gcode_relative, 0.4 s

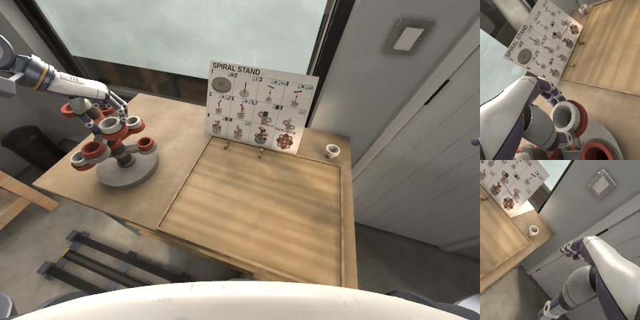R 304 -450 349, 0 0 -100, 100 0 0, 96, tips 15 -12 123, 21 106 124, 4 106 125, -13 107 122, -28 104 102. L 511 356 264, -1 2 -100, -53 85 2, 48, tips 15 -14 124, 24 -77 125, 7 -77 126, -10 -42 56, -22 -42 51. Base. Head 0 52. Camera 125 0 593, 62 0 -79, 0 -100 0

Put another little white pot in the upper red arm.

T2 G91 G1 X0.0 Y0.0 Z0.0 A0.0 B0.0 C0.0 S68.5
T2 M100 (thumb) 1.0 15.6 0.6
T2 M100 (index) 0.3 -14.3 0.2
T2 M100 (middle) 0.0 -15.0 0.4
T2 M100 (ring) 0.5 1.5 2.3
T2 M100 (little) 0.1 2.0 2.1
